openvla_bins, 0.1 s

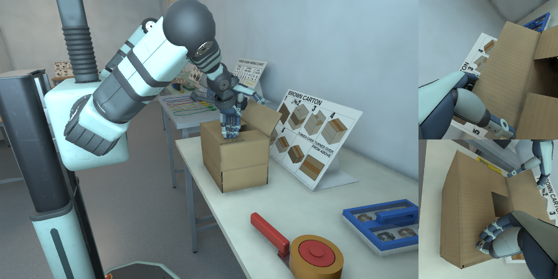R 58 -14 824, -4 97 23, 51 -17 84, 4, tips 13 31 104, 18 47 104, 4 48 105, -10 49 102. L 166 -116 995, 24 92 31, -93 13 34, 81, tips 13 10 103, 17 -92 103, 4 -90 105, -11 -90 102. Base. Camera 1282, -5 -92 -38

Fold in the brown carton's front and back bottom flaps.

128 128 128 128 128 128 30 128 128 128 128 128 128 128 128 128 128 128 128 121 126 125 128 128 128 255 128 128 128 128 128 128 128 128 128 128 128 128 128 128 128
